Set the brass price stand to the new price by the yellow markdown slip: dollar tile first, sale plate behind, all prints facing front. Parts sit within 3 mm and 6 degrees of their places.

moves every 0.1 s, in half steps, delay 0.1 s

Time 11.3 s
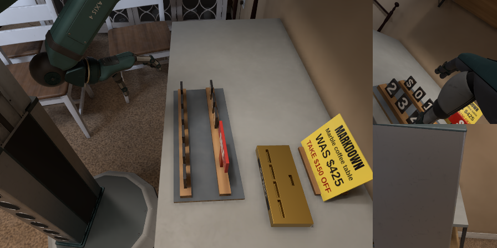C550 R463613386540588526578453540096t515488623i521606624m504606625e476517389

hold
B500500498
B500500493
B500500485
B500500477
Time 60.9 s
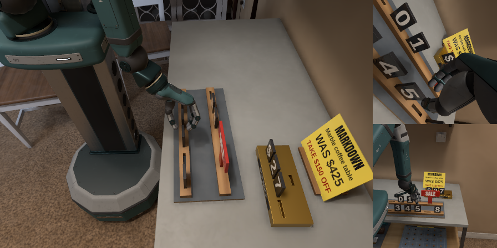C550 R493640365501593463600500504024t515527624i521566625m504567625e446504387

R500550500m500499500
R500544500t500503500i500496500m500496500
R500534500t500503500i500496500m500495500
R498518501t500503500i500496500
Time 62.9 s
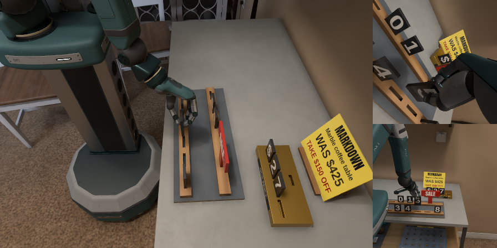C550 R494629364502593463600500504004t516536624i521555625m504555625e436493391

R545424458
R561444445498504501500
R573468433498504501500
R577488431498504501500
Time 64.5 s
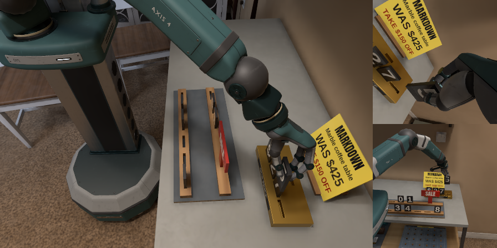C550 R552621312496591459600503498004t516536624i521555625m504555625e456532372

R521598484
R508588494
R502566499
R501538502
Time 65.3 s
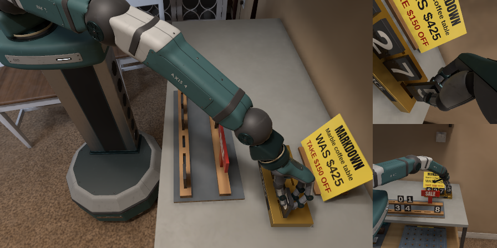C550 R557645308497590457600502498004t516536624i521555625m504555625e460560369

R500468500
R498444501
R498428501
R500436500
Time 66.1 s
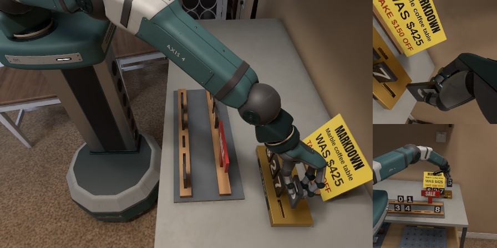C550 R557629308498590457600502498004t516536624i521555625m504555625e459546370

hold
Rt500510497i499494498 B504500500
B515500500
B526500500
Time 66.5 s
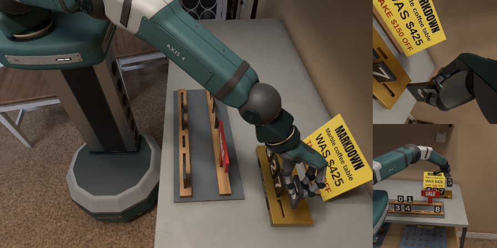C550 R557629306498590457600502498004t515536624i521555625m504555625e459546367

B528500500
B518500500
hold
hold
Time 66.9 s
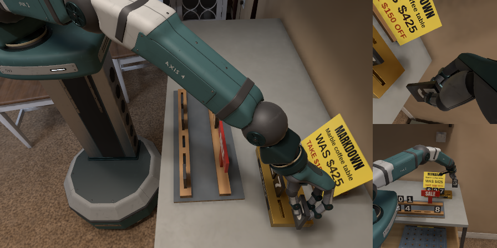C550 R557629297497591458600502498004t515536624i521555625m504555625e459546359

hold
hold
hold
hold
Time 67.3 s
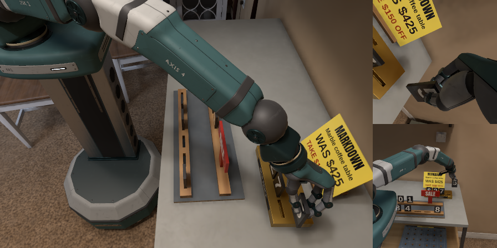C550 R557629297498590458600502498004t515536624i521555625m504555625e459546359

R500504509
R501514517501498502500
R502528530503496503500
R503542540504496505500
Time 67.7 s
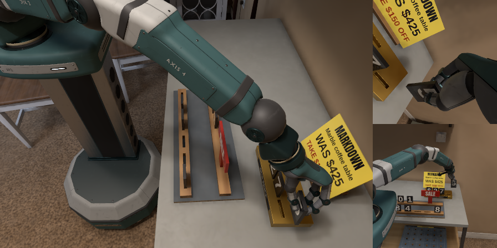C550 R558632301497591458600503499004t515536624i521555625m504555625e460547361

R502554539504496505500
R500558530
R502546519503498501500
R501528508
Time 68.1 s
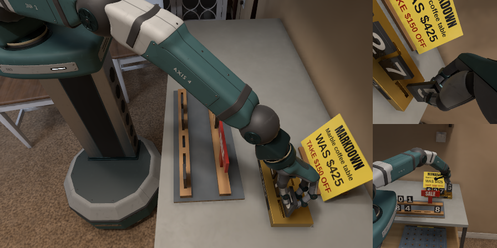C550 R558643307496592460600505501004t515536624i521555625m504555625e462551362

R499514503
hold
hold
hold
R500502504
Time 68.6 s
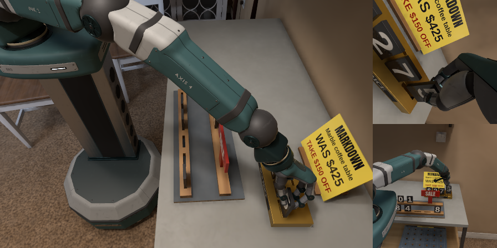C550 R558645308496592460600506502004t515536624i521555625m504555625e462554362

R500506509500498500500
R501508508
R500508504
R500512500
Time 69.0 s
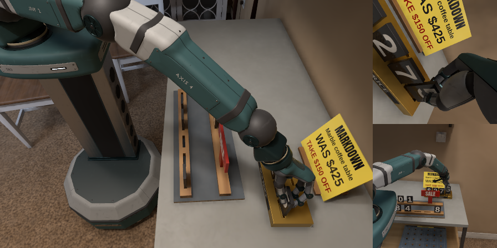C550 R558647309496592460600506502004t515536624i521555625m504555625e462554363

R499514498
hold
R500502500
hold
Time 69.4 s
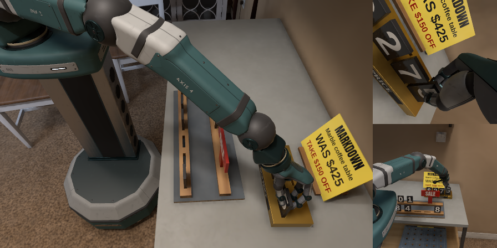C550 R558649309496592460600506502004t515536624i521555625m504555625e462556363

hold
R499504498
R498510496499502498500
R497514497m501497499
R497514499
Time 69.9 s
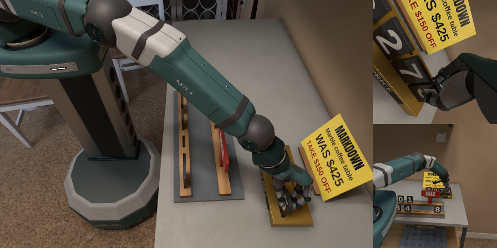C550 R558650309496592460600505502004t515536624i521555625m504555625e462557363

R500508500500500500500
hold
hold
Rt500507498i500495498m500497499
Rt500502499i500498499m500499499
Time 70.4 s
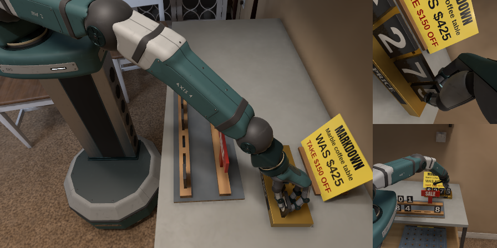C550 R558652309496592460600505502004t515536624i521555625m505555626e462559363

Rt500499500i500501500m500501500
Rt500497500i500503500m500504500
Rt500495500i500505500m500506500
Rt500490500i500511500m500511500
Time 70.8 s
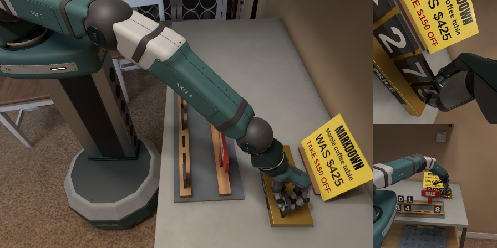C550 R558652309496592460600505502007t515534624i521557625m504557626e462559363

Rt500494500i500509500m500508500
Ri500506500
hold
hold
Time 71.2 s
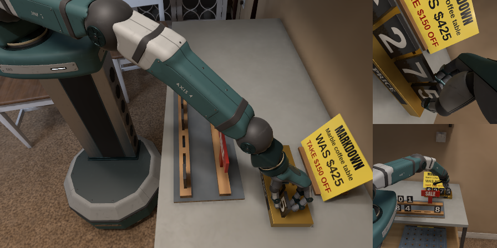C550 R558652309496592460600505502024t515527624i521566625m504566626e462559363

R500496500
R500484500
R500470500
R498458501
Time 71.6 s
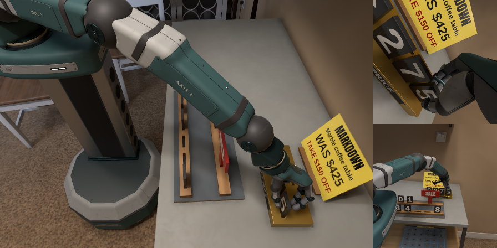C550 R558650309496592460600505502024t515527624i521566625m504566626e462558363

R496448502
R487432510
R476422524502500499500
R456430544
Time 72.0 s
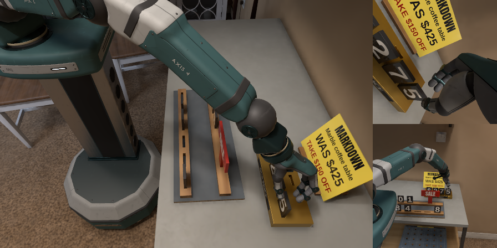C550 R556637310497592460600504502024t515527624i521566625m504566626e461546363

R438444558504500498500
R428460569
R425474573504500498500
R423482573504498498500
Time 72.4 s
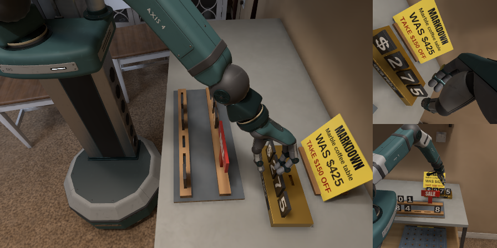C550 R543626323499592462600502502024t515527624i521566625m504566626e455521369

R421486574
R424490575504498498500
R430496568504498498500
R448506549
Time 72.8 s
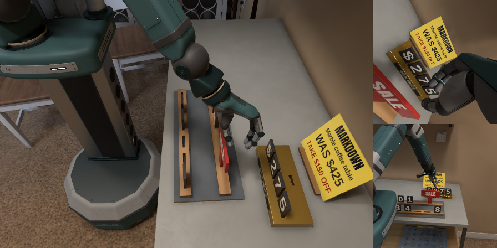C550 R527623339501593463600500503024t515527624i521566625m504566626e447506376

R470512531
R487510515
hold
hold
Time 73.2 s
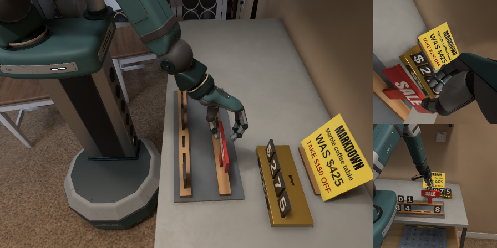C550 R521625344502593464600500504024t515527624i521566625m504566626e445502378

R500500500500500500500
hold
R500504500m500499500
R500516500t500504499i500498499m500498499
R500530500t500503500i500497500m500498500
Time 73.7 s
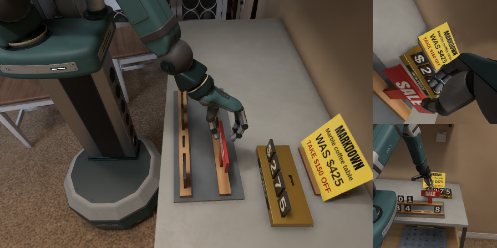C550 R521626344502593464600500504024t515527624i521566625m504566626e445502378

R500546500t500503500i500499500m500499500
R500554500t500502501i500498501m500496500
R500550500t500503500i500496500m500495500
R500538500t500504500m500495500
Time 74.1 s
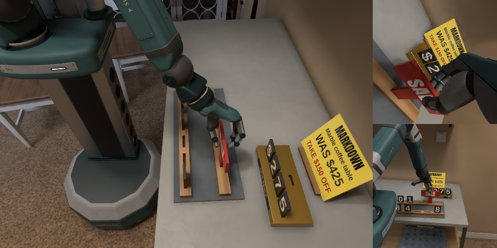C550 R521636344501593464600500504018t515531624i521564625m504563625e450508376

R500520500500500500500t500505500i500495500m500495500
Ri500496500m500495500
Rt500504500i500496500m500495500
Rt500504500i500495500m500495500
